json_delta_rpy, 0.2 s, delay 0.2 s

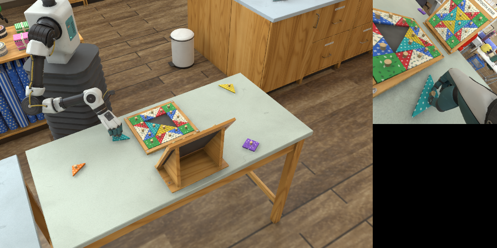R 373 -389 25, 0 0 -100, 87 -50 0, 4, tips 15 32 124, 16 59 126, 7 43 74, -10 40 66, -21 39 59. Base. Camera 908 -1519 1182, -12 73 -68, 99 14 -2

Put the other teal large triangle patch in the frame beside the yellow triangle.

{"arm": {"position": {"x": -0.5, "y": -0.2, "z": 7.3}, "rotation": {"roll": 0.0, "pitch": 0.0, "yaw": -0.3}, "grip": 0.00, "thumb": {"thumb_x": 1.0, "thumb_y": 3.3, "thumb_z": -1.6}, "index": {"index_x": 0.4, "index_y": -2.2, "index_z": -2.3}, "middle": {"middle_x": 0.0, "middle_y": 0.0, "middle_z": -2.2}, "ring": {"ring_x": 0.0, "ring_y": 0.1, "ring_z": -1.8}, "little": {"little_x": -0.3, "little_y": 0.1, "little_z": -2.1}}}
